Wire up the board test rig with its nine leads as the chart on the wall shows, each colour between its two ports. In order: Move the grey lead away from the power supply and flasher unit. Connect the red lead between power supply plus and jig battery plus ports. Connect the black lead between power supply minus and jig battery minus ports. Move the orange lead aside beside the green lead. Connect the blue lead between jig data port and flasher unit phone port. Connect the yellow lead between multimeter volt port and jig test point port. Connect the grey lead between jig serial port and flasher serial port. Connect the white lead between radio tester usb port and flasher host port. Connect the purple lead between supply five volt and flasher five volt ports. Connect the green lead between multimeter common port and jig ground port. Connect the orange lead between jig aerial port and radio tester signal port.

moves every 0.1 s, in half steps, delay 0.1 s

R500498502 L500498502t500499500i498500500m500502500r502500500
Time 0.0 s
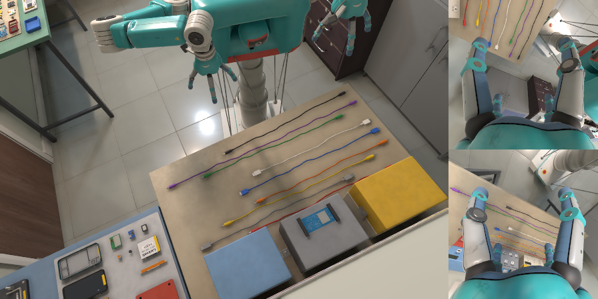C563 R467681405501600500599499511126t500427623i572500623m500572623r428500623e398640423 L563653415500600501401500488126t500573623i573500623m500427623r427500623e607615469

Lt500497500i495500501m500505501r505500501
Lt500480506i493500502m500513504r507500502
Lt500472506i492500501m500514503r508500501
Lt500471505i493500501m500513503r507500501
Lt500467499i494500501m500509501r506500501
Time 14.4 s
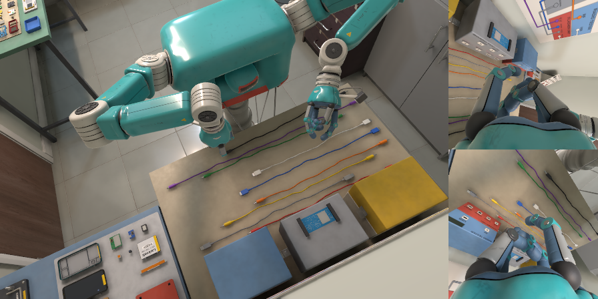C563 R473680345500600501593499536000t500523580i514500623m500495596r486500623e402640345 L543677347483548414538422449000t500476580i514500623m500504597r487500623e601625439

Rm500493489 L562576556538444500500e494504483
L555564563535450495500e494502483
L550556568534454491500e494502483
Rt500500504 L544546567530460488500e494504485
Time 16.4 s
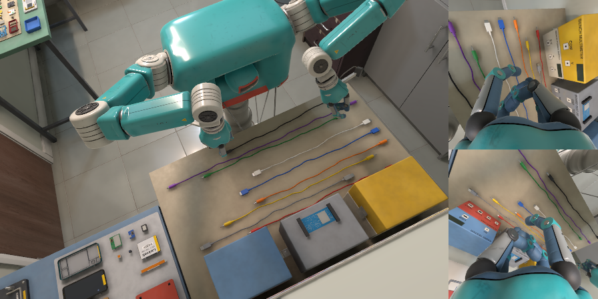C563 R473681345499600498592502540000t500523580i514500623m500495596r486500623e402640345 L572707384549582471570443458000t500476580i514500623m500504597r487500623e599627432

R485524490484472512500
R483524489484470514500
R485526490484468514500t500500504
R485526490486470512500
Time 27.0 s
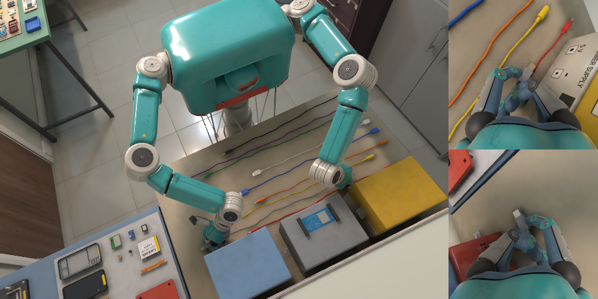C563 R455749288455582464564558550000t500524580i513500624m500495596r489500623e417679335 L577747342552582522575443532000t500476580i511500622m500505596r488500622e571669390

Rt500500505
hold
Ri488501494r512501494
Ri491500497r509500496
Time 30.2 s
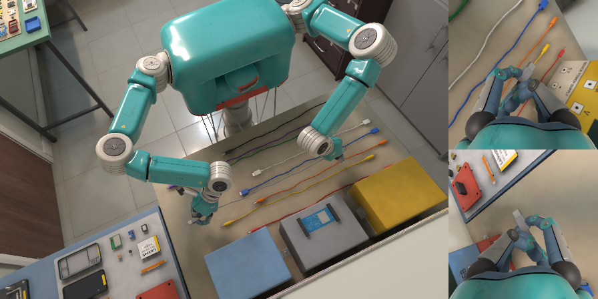C563 R446731309453582467568557547000t500524580i513500623m500495596r490500623e403666337 L567732363553582522575443533000t500476580i511500622m500505596r488500622e579650398

R465504584502510500500e480478509 L462506589e503482509
R469534570502508500500e490498502 L469536572
R478560551e501526496 L478562551
R487562532 L485564532
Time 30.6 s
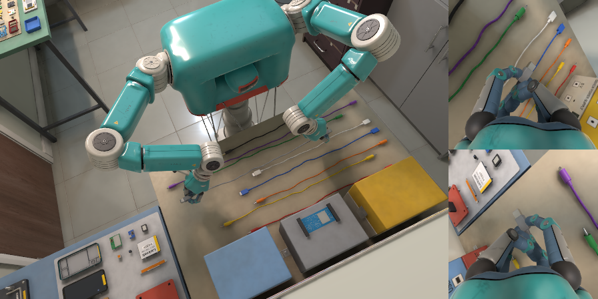C563 R439734327451582470571557542000t500524580i513500623m500495596r490500623e398664338 L559735382553582522575443533000t500476580i511500622m500505596r488500622e580647399

R493548521 L491552519
R498534514 L496536512
R499524506 L497524506
R498516502 L498516502
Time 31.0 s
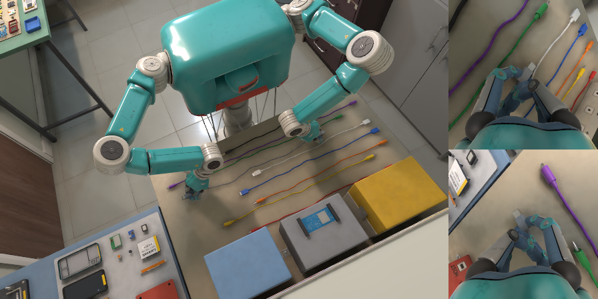C563 R437746332451582471571557542000t500524580i513500623m500495596r490500623e399670337 L557748387553582523575442533000t500476580i511500622m500505596r488500622e578655395

R498510502 L500512502
R500504502
hold
hold
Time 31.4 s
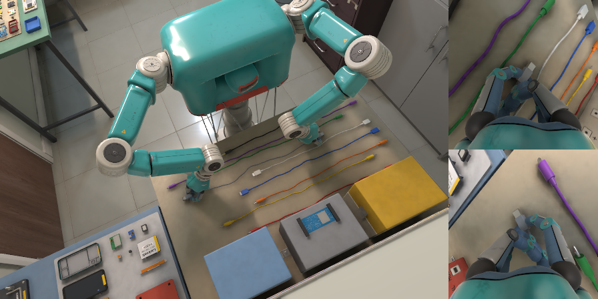C563 R436749332451582471570557542000t500524580i513500623m500495596r490500623e400672337 L557751387553582523575443533000t500476580i511500622m500505596r488500622e577657394

hold
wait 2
L499496504
hold
hold
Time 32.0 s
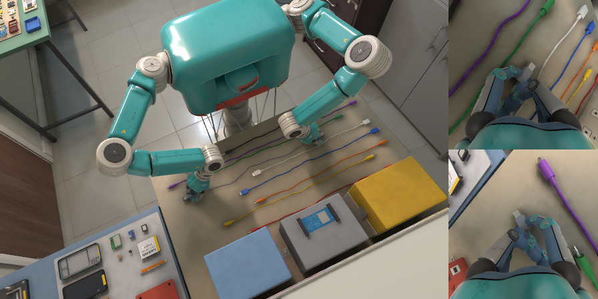C563 R437749332451582471570557542000t500524580i513500623m500495596r490500623e400672337 L557751387553582523575443533000t500476580i511500622m500505596r488500622e578657394

hold
Lt500500505i502500499r498500500
Li507500499r496500500
Li507500499r495500499
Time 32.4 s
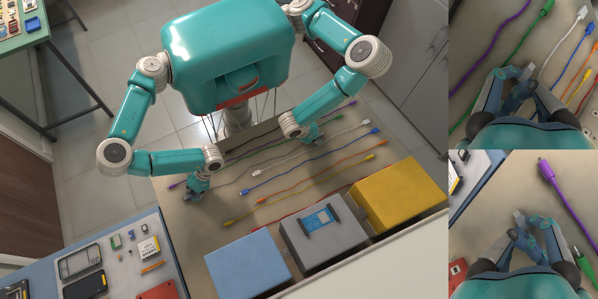C563 R437749332451582471571557542000t500524580i513500623m500495596r490500623e400672337 L557751387553582523575443533000t500476580i512500622m500505596r487500622e578657394

Li508500499
Li501500501r500500501
Li497500502r502500501
Li494500501r503500501
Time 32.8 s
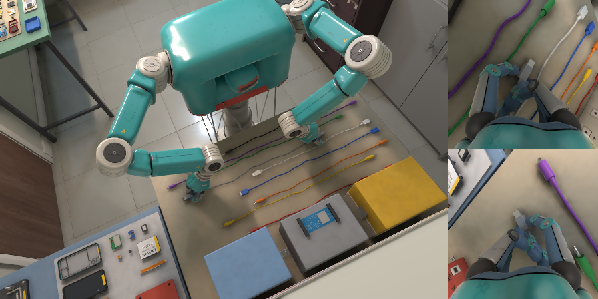C563 R436749332451582471571557542000t500524580i513500623m500495596r490500623e400672337 L557751387553582523575443533000t500476580i518500621m500505596r483500622e578657394

Li496500501
hold
Li499500501r501500501
hold
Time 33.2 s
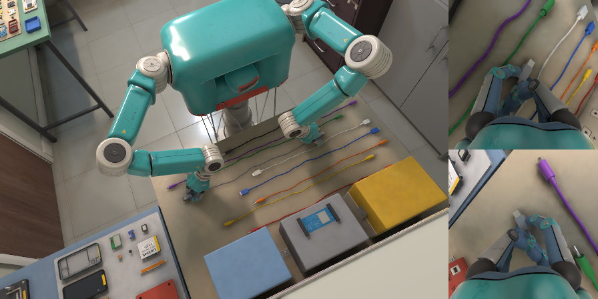C563 R437749332451582471571557542000t500524580i513500623m500495596r490500623e400672337 L557751387553582523575443533000t500476580i514500623m500505596r486500623e578657394

hold
Ri500500499r497500499 Lr501500500
Rr493500499
Ri501500499r493500499
Ri500500499r493500500
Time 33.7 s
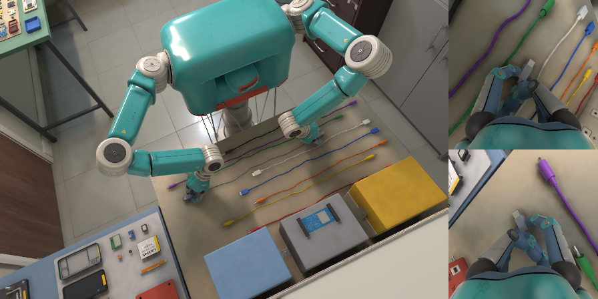C563 R437749332451582471571557542000t500524580i514500623m500495596r486500622e400672337 L557751387553582523575443533000t500476580i514500623m500505596r486500624e578657394

Rt500500504r498500501
Ri500500501r502500501
R500498502r505500501
Rt500500505
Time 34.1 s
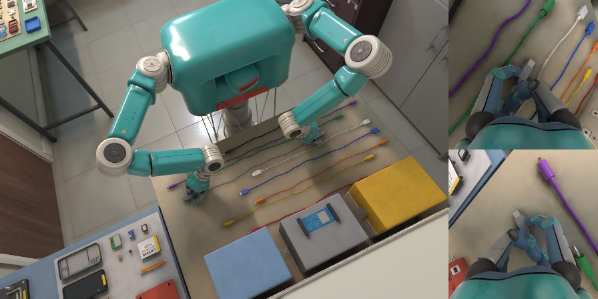C563 R437749332451582471571557542000t500524580i514500623m500495596r483500623e400672337 L557751387553582523575443533000t500476580i514500623m500505596r486500624e578657394

hold
hold
hold
hold
R504474501500498500500 L502474500500502500500
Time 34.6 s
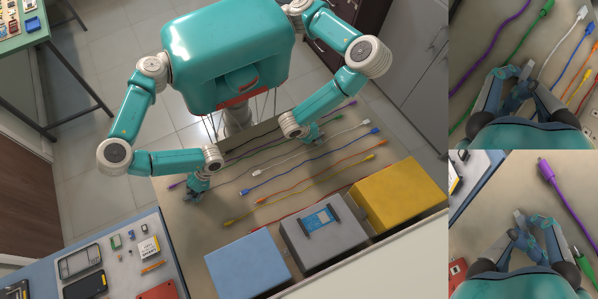C563 R437749332451582471571557542000t500524580i514500624m500495596r486500623e400672337 L557751387553582523575443533000t500476580i514500623m500505596r486500624e578657394

R509454497500492500500 L507450497500508500500
R519448493500482500500t500500504 L517446493500520500500
R531456493500472500500 L524454487500530500500
R538460490500468500500 L529462484500534500500
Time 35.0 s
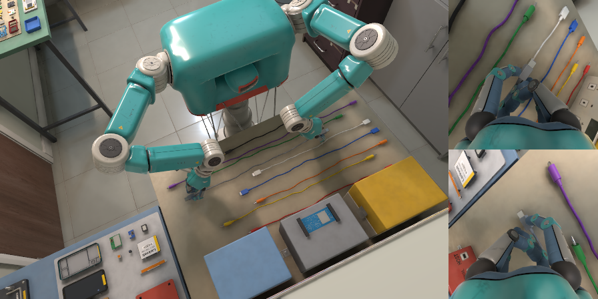C563 R440741331454582466566557549000t500524580i514500624m500495596r486500623e400668337 L560742385555582517578443525000t500476580i514500623m500505596r486500624e580651397

R538464488500468500500t500500505 L531464482500536500500
R536468487498468500500 L531466482500536500500e518466527
R538468488498466500500 L531468482500536498500
R543478486500468500500 L535478481500534498500
